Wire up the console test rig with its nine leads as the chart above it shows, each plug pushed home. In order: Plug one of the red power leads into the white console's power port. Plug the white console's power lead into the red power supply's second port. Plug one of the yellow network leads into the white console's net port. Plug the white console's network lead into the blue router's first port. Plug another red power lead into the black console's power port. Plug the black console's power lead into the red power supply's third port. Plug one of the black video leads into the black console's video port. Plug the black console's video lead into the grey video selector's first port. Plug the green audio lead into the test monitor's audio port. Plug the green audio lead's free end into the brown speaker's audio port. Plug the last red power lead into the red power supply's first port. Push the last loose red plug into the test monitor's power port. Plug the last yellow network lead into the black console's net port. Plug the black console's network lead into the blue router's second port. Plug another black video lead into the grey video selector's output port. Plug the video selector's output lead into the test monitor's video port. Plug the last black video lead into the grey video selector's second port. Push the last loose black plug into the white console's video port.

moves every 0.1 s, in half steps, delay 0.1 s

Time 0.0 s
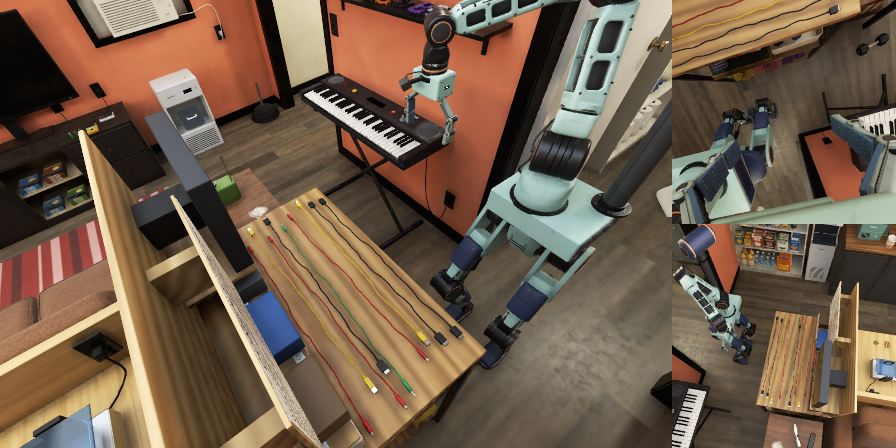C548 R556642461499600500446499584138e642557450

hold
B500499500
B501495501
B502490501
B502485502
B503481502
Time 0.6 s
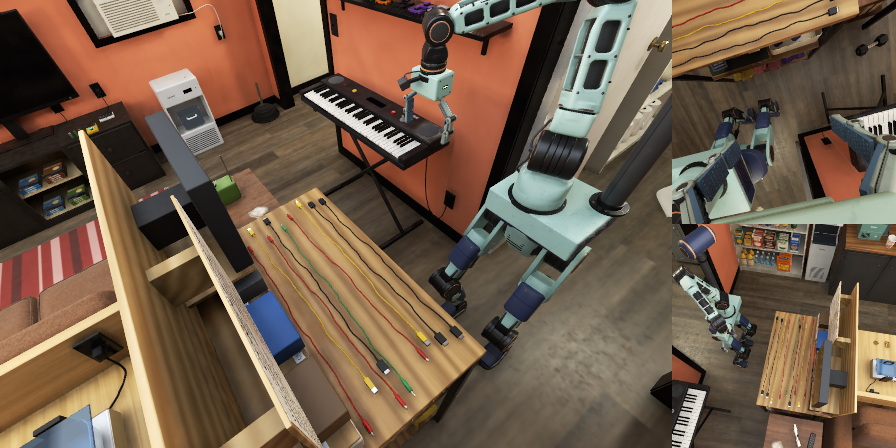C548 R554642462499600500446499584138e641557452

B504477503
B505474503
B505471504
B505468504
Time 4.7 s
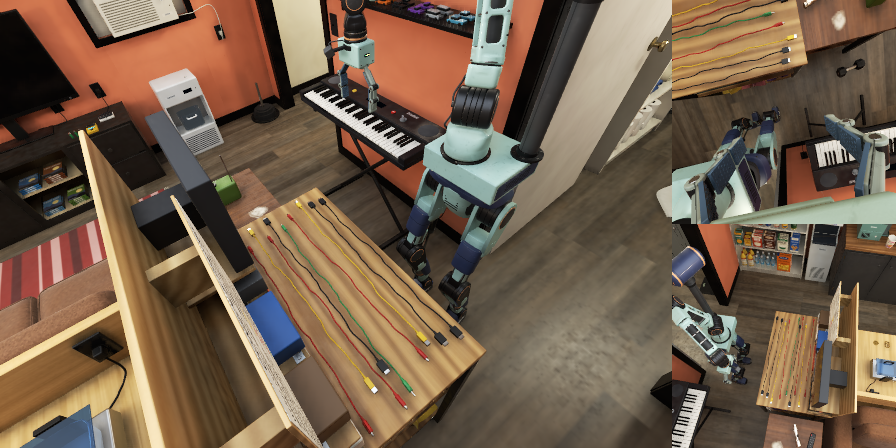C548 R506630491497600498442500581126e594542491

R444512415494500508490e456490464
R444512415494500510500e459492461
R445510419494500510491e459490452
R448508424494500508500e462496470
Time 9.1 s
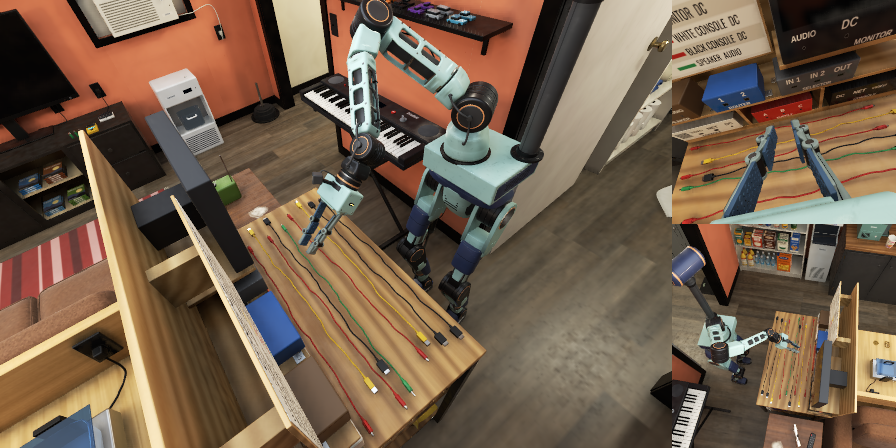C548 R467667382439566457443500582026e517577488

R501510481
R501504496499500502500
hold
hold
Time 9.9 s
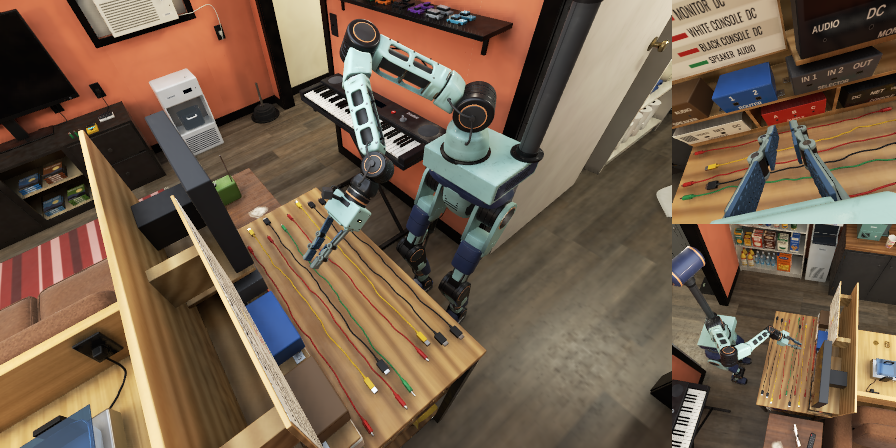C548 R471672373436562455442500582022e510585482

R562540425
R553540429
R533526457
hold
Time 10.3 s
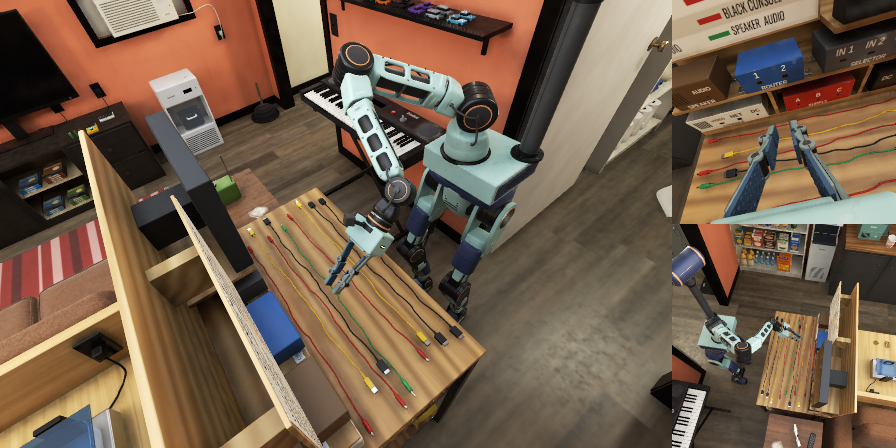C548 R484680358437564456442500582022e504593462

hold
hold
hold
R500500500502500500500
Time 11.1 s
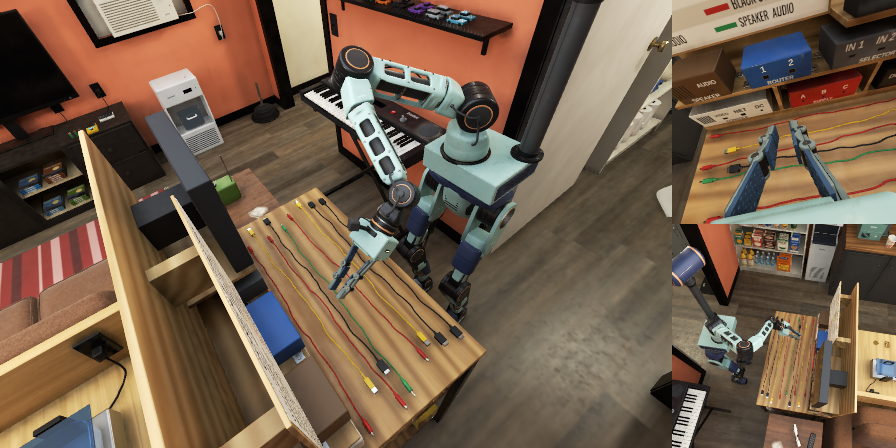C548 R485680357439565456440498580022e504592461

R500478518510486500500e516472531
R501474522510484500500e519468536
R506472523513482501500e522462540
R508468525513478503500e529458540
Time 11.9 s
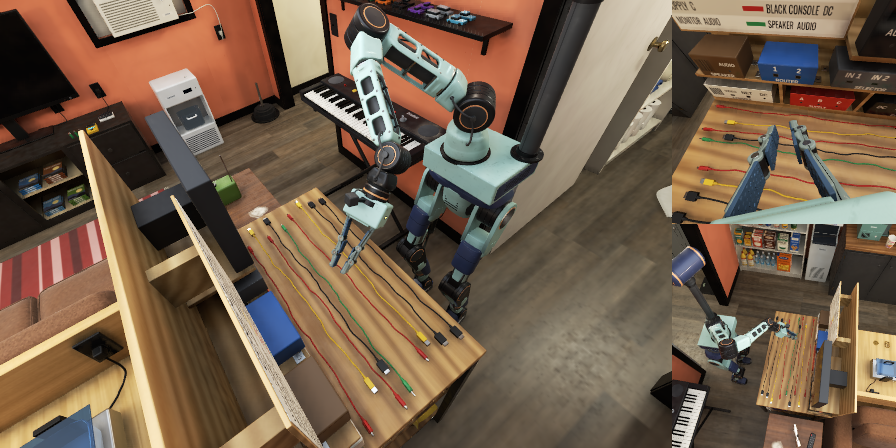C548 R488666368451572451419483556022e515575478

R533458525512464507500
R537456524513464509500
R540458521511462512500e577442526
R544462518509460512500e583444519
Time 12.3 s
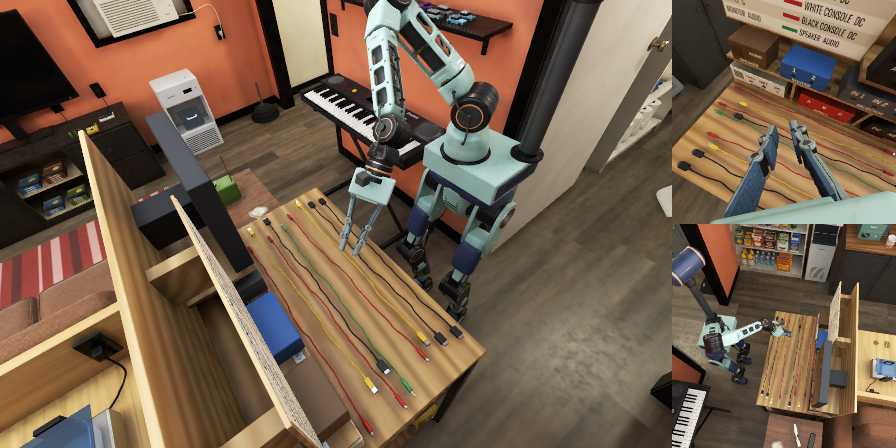C548 R495656373460574446409473530022e529562486

R545464514508460515500e587446509
R544466510505460519500e588448499
R543468506503464520500e591448486
R525464500501488512500e593450467
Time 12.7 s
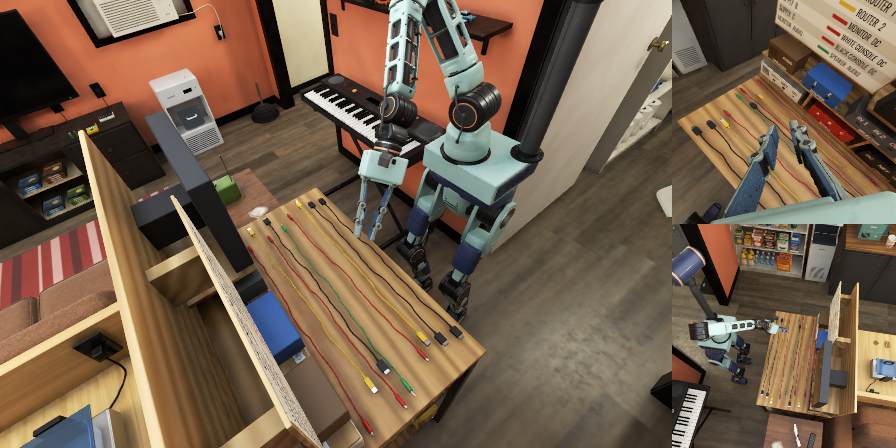C548 R505648377467572438409459501022e549550489

R502458493497524495500e592454446
R495464487491548482500e587460429
R497476478489550480500e578468417
R501486463488534486500e569478411
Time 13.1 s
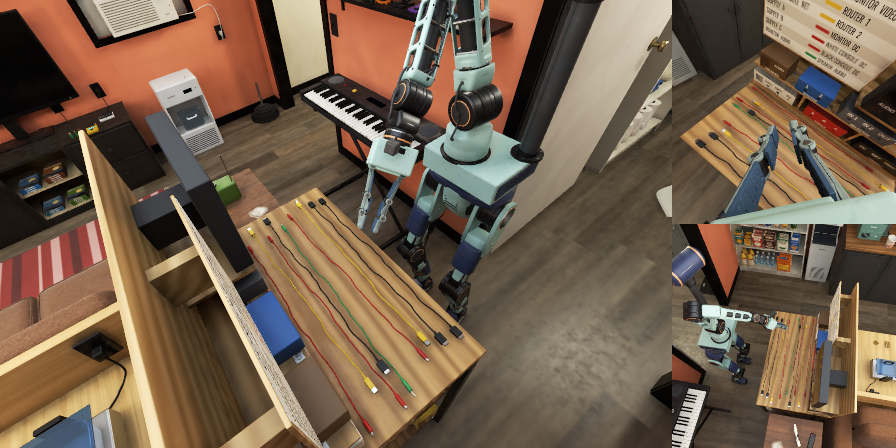C548 R507640375459571443409464520022e569540479

R501492446486520493500e553486407
R497504439484512496500e537494406
R491516440486510495500e520502406
R482526445486512495500e506508408
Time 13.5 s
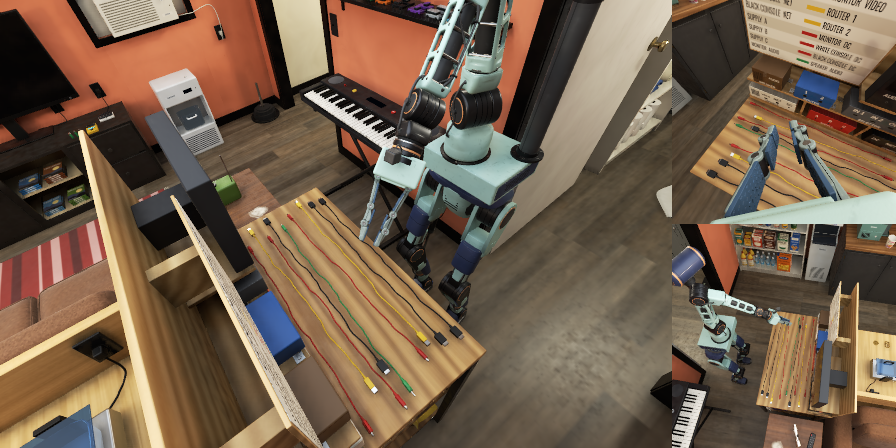C548 R507640363455568442411473537022e581537459

R478536452486514495500e494514411
R474544461486516495500e484518418
R470550468486518495500e473522424
R466556478488520495500e464526431
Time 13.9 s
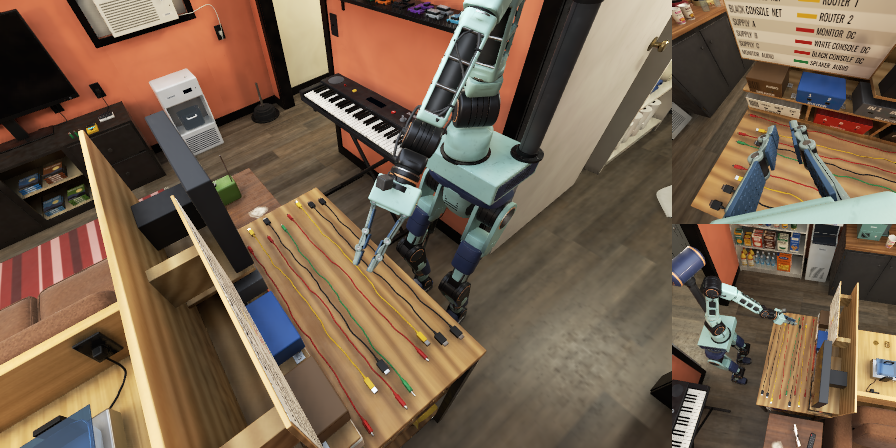C548 R502648353451565441415481550022e581540439

R466560488490520494500e458528440
R468558496490520494500e455528449
R467558502490520494500e454528456
R469558508492520494500e454530462
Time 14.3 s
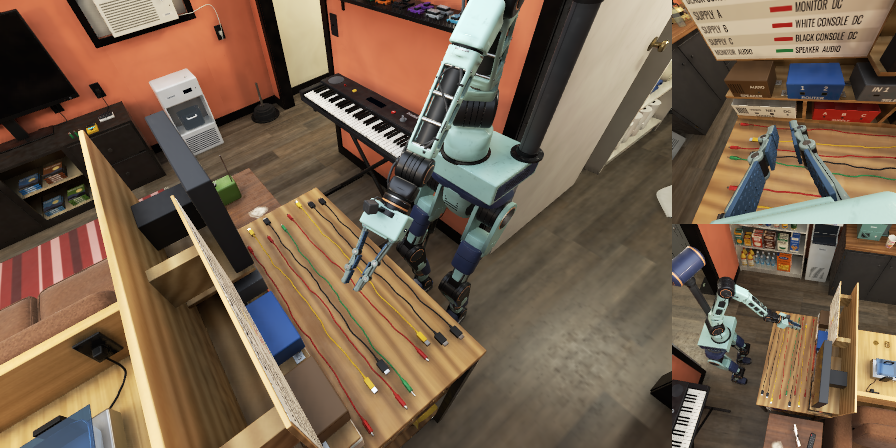C548 R495662350446563445423490564022e572546425

R472556513494520493500e454528470
R475550516495520495500e457526478
R480544517497518495500e461524483
R483540516497516495500e466522488
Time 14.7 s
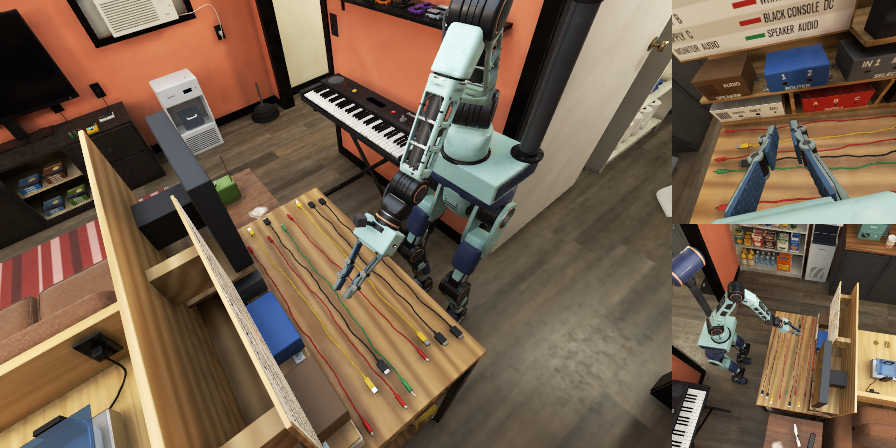C548 R488674353440563451434496575022e562552417

R485532516497514497500e471518491
R489526513499510496500e478514493
R494518508500508498500e484510496
R497510505e491506498
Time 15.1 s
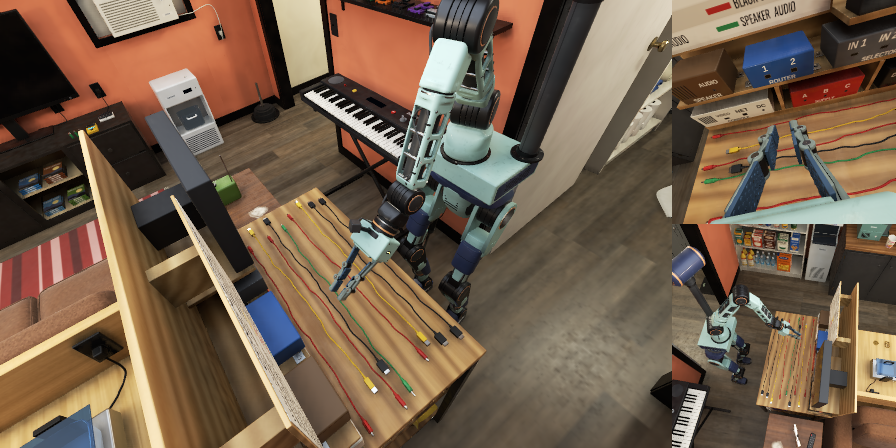C548 R485680356438564455441499581022e556556415

R499504502e496502501
R499500502500500498500e498500500
R500500500e500498500
hold
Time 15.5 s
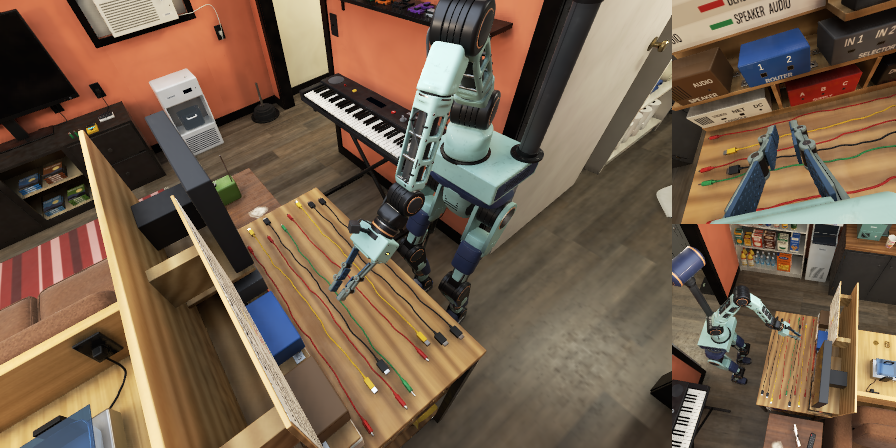C548 R485681356438565456442500582022e554557415

hold
hold
R521520468
R542540436500502502497
R548550420
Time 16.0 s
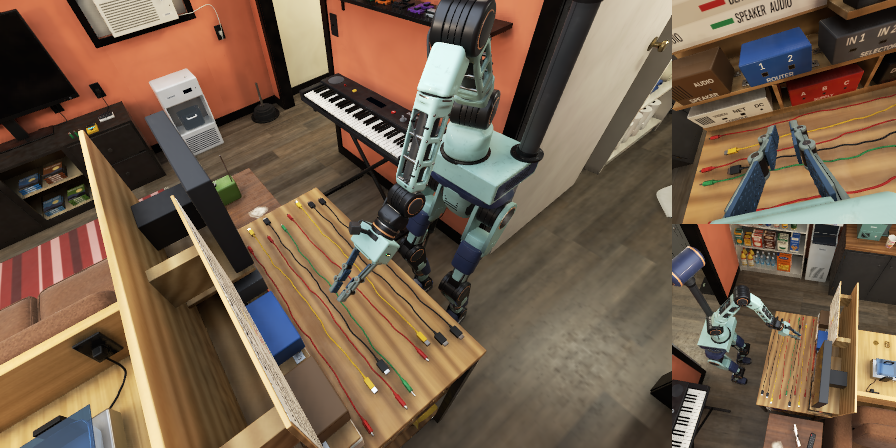C548 R487683354438565456442500582022e555558412

R543550417502500500497
R533550416501500496500
R523548410501500496496
R510544407503500495500
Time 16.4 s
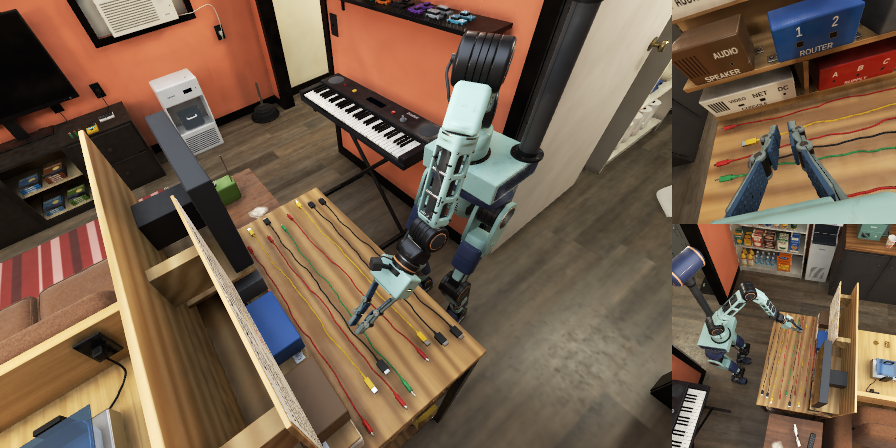C548 R496694336438565457443500582016e562569397

R500542407504500493496
R490534418504500493500
R485526432504498493500
R483522438503498495494e530558464
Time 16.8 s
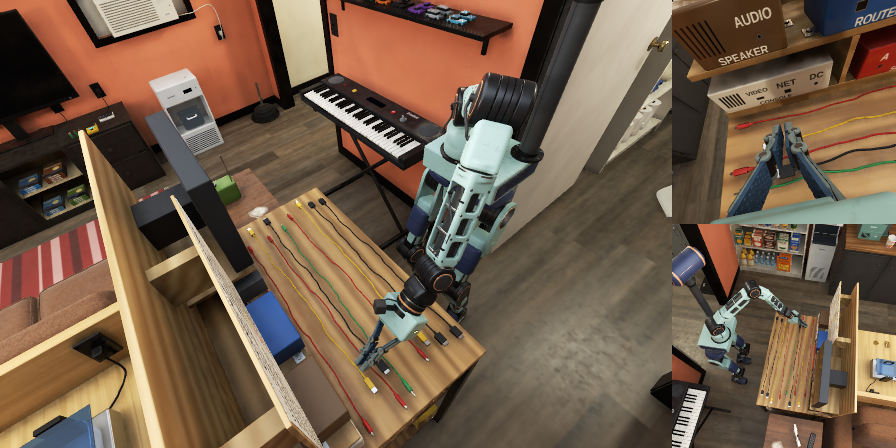C548 R497703316440570460444499583006e569583385

R484518444501500496500e510550475
R489514449501500496500
R489512455501498496500
R487510464501498498500
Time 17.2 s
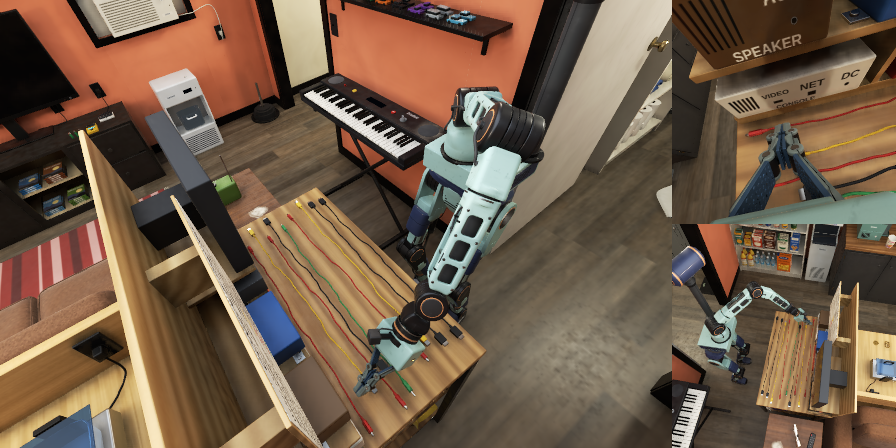C548 R495708304443573461443500582000e570593380

R490510469501500498500
R496504483
R497500495
hold
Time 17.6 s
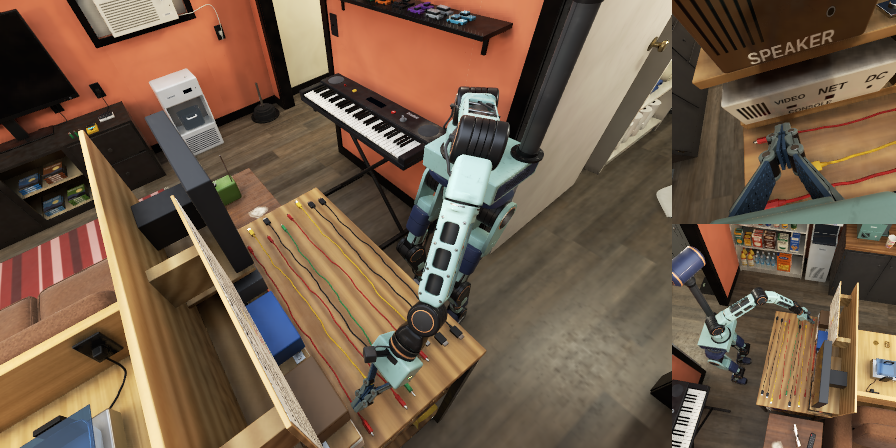C548 R492710297445574463444499583000e560597381

hold
R498510499
R493518496500498500500
R488518493
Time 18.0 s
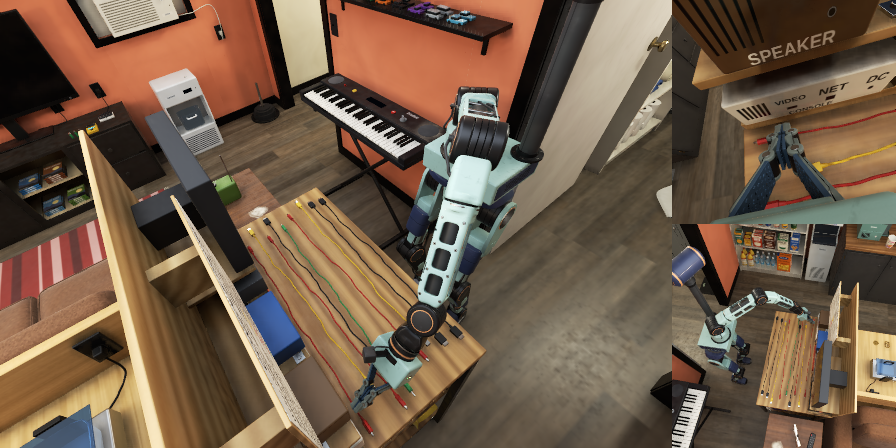C548 R492710297445574462443500582000e560598380

R487512491
R491512496
R495510497
R500510498
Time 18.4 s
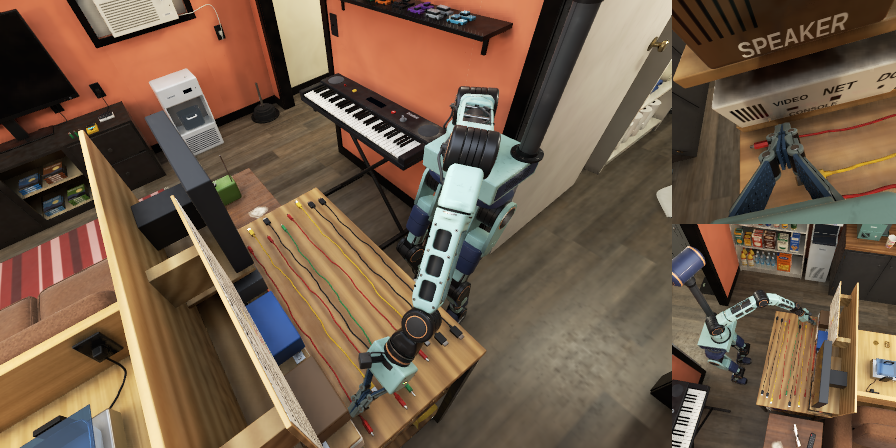C548 R490714296445574462443499582000e557602380

R502510500
hold
hold
R503500503
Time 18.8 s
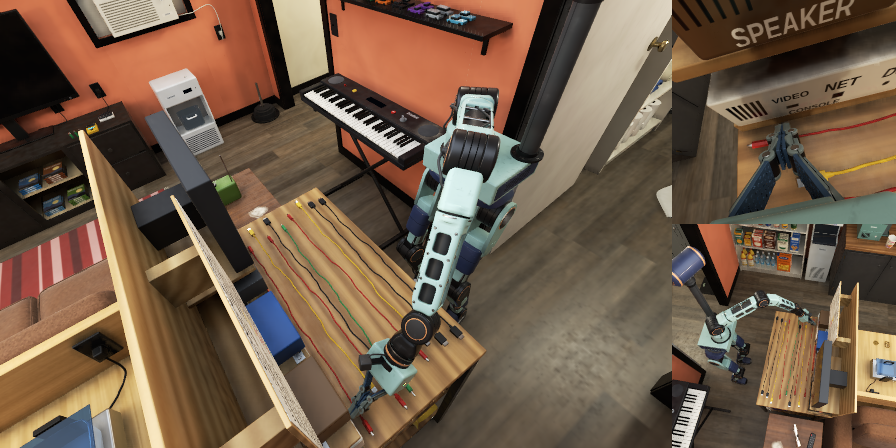C548 R490716296445574462442500582000e557604380

R508500506
R511500510
R513500509
R512500507e519494495
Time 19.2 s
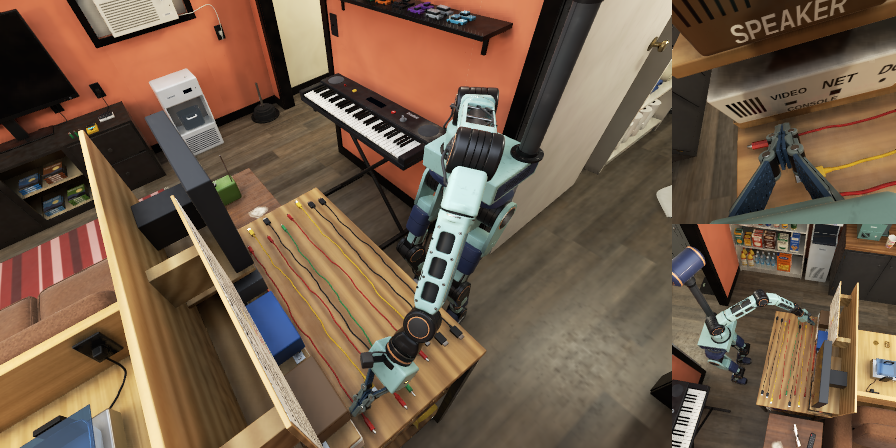C548 R491716297445574462442500582000e559602379

R510498506e519494495
R505484503500496500500
R502472500500492500500
R499474496498486500500
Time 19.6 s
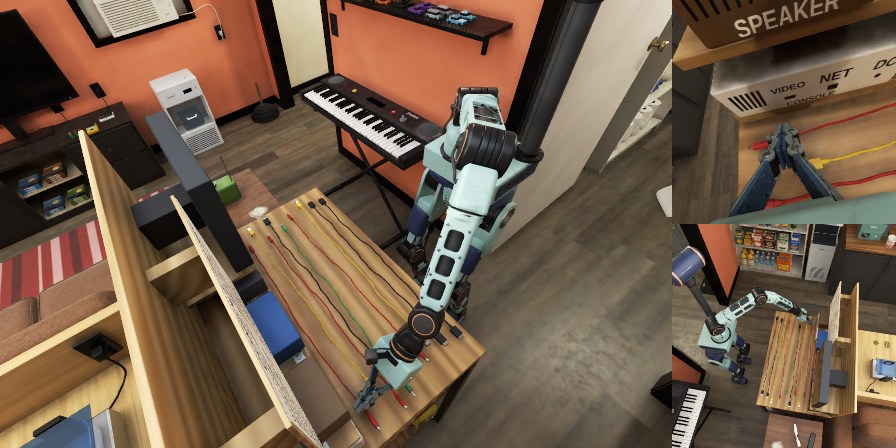C548 R493714298446574461441500581000e563600379

R503496503502482500500e542500487
R503500503500478500510e576520475
R500490494497472503507
R499484488495468505508e565538480
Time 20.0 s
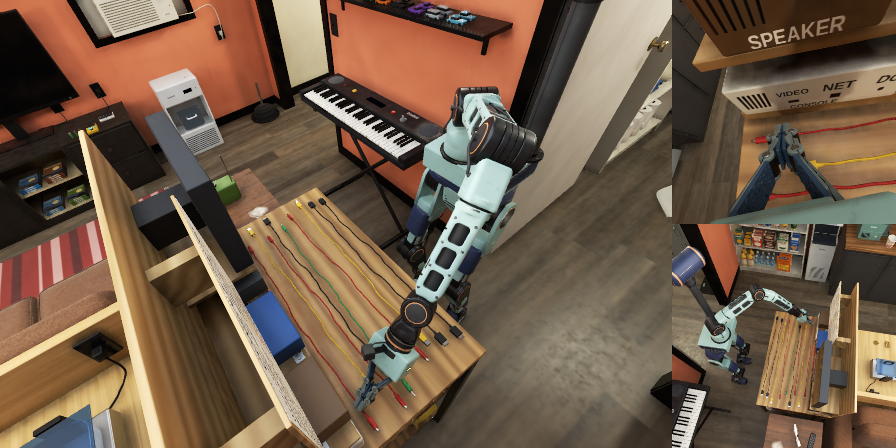C548 R494712298452574454431500573000e572600377

R499492494495468503500
R503496495497468503504
R503496495497466503500
R503498495496466501500
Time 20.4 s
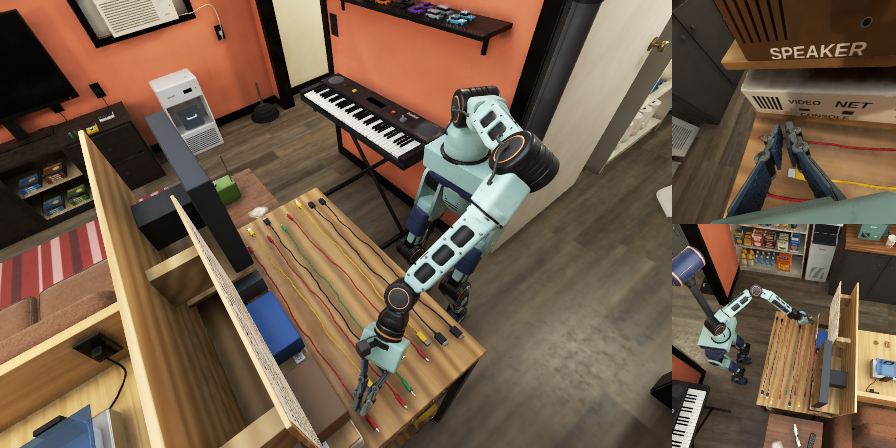C548 R494709297463572441415500553008e581606374

R501498498496466501500
R503500497496466501504
R503500497496468501500
R501500496496468501500
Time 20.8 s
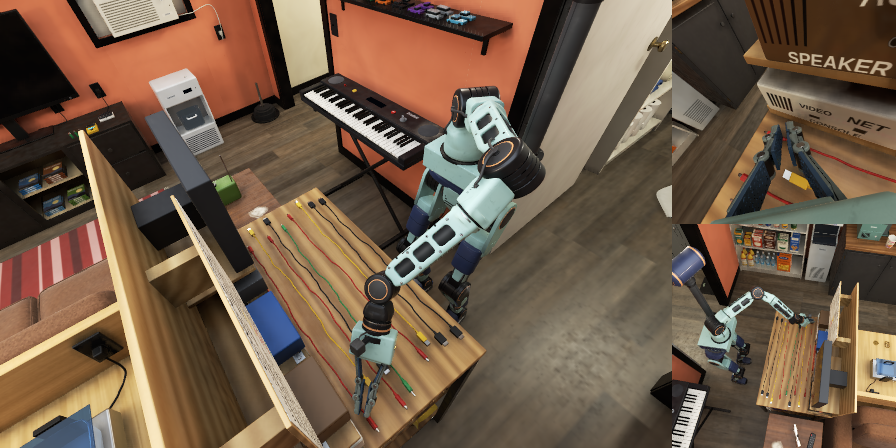C548 R495709296479570431404500529012e575609374

R503498495496466501500
R503500497496466499504
R503500497496466499500
R503498497496466499500
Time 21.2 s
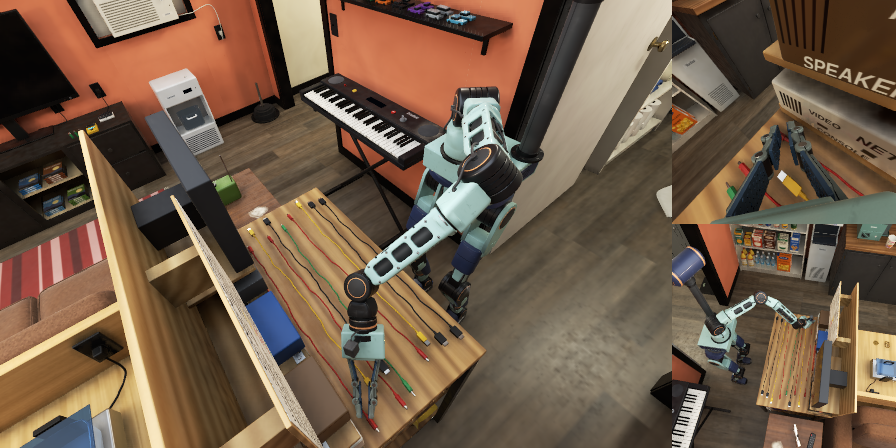C548 R496709295497568426400500504016e565613375

R503498497496466499500
R503500497496468499503e452536514
R504500499498472499500
R504500499498476499500
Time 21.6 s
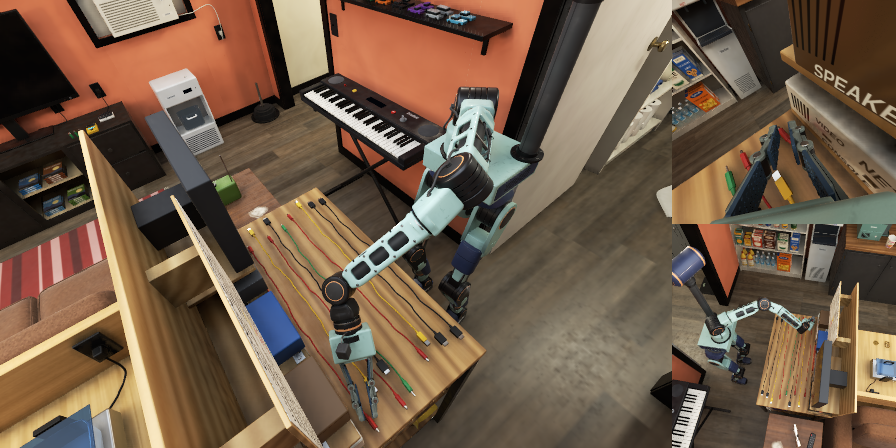C548 R496709294516566426402500479019e555619378

R502498500498482499500
R500500500498488500500
hold
hold
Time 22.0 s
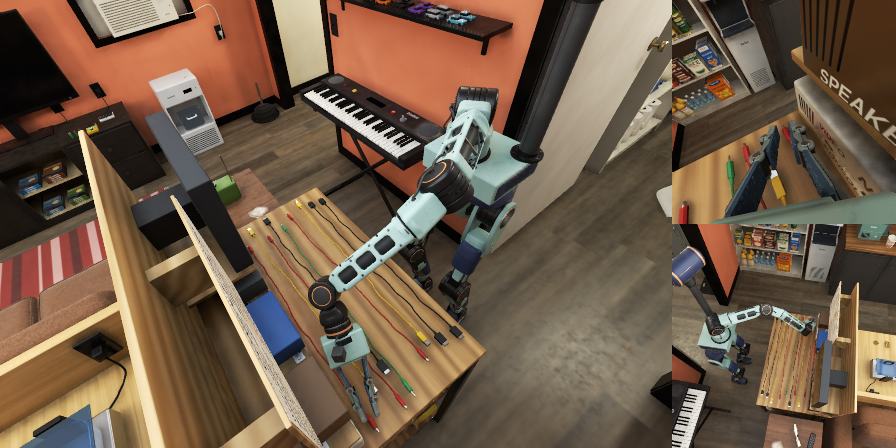C548 R497709294527565429406500465019e548624380

hold
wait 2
R501498498
hold
R500500498
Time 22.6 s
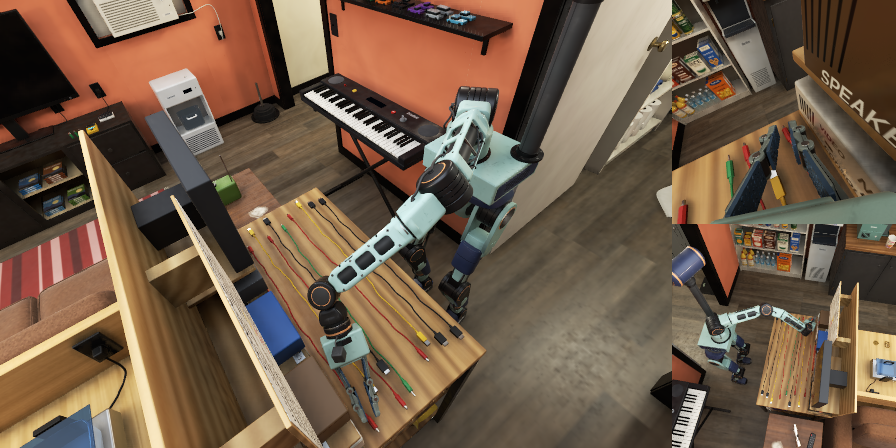C548 R497708294527565429406500465019e548624380

hold
hold
R499512496500500500505
R500524492
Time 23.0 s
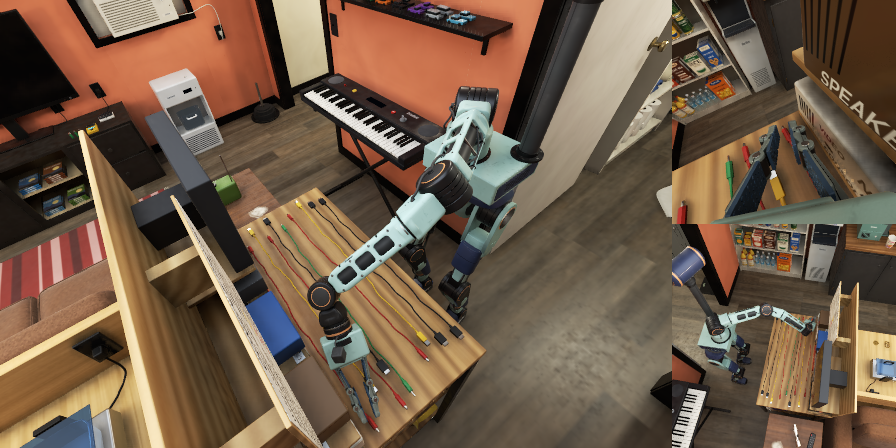C548 R497709294527565429407500465019e548624380

R500530492
R499528496
R498522499
R498516500
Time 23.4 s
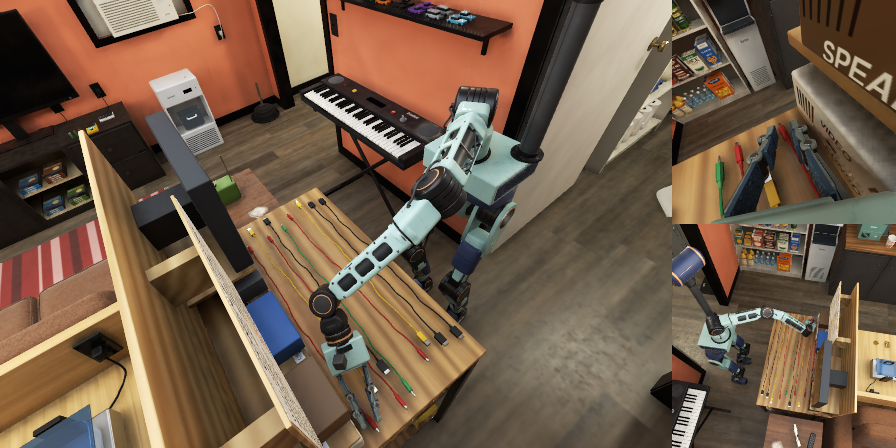C548 R497715292527565429407500464024e546629381

R500506500
hold
hold
R500500500500500500476
hold
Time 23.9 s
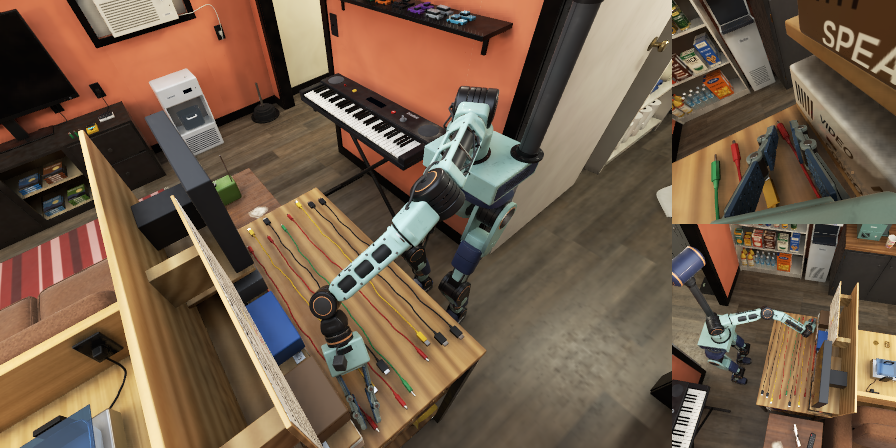C548 R497716292527565429407500465024e545631382

hold
hold
hold
hold
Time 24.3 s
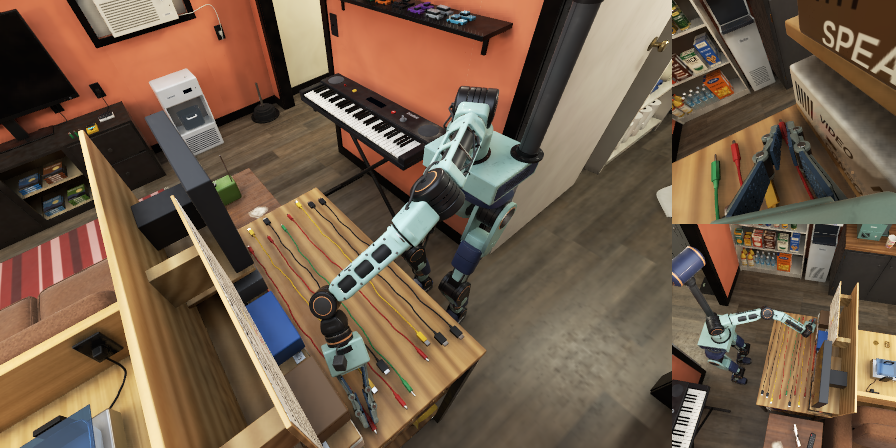C548 R497716292527565429407500464011e545631382

hold
hold
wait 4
R509480512500504500500
R520458524500508500500e551438475
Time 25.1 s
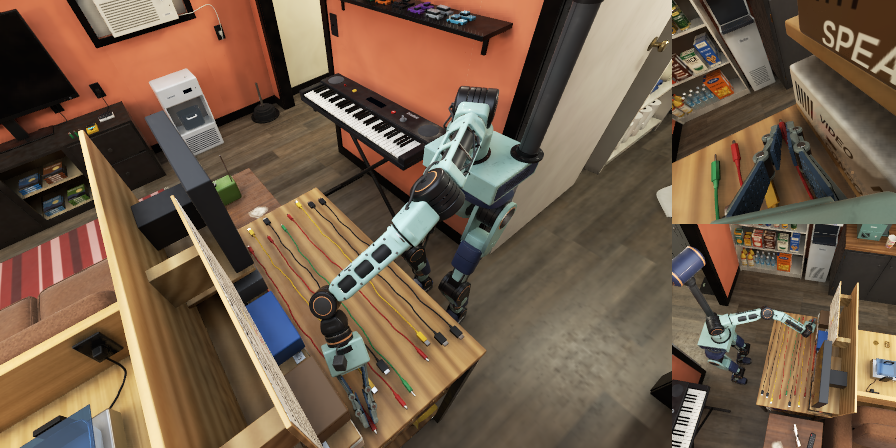C548 R497716292527565429407500464011e545631382

R540438529500514502500e581414468
R556432534502522500500
R569436530502530500500
R576444524502534500500
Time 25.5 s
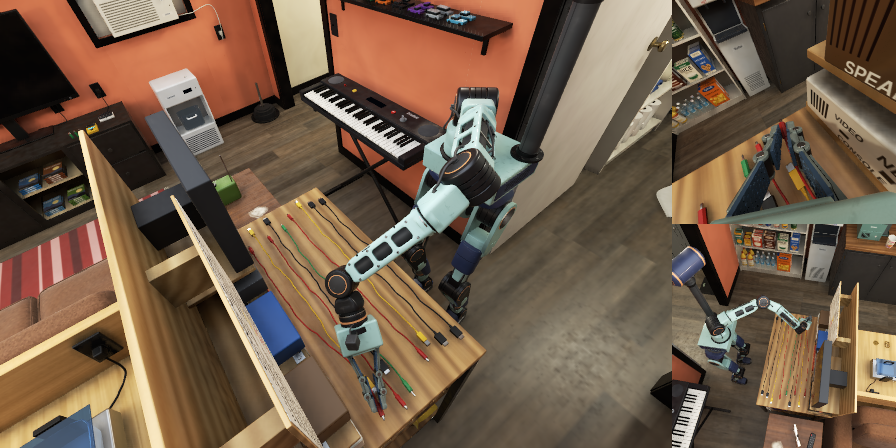C548 R504705299518564425403499476011e561612376

R576452522502536500500e617414506
R566456525502536500500
R551464531500536500500
R531472535500536500500
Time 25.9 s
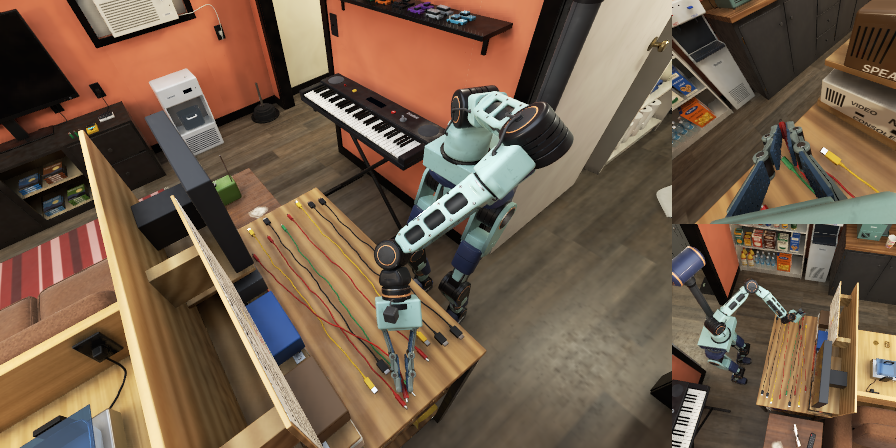C548 R520693305497564424400499503011e586592378

R510484539502538500500
R494492541502538500500
R476502543500536500500
R460510547500536500500
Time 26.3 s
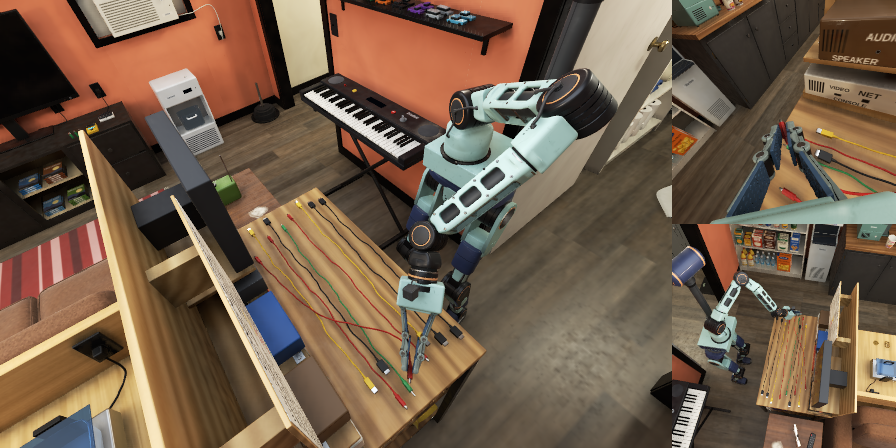C548 R523689313476565428405499531011e601584383

R447516550500538500500
R439520552500538500500
R435522553500538500500e510538483
R431524556500538500500e523558478
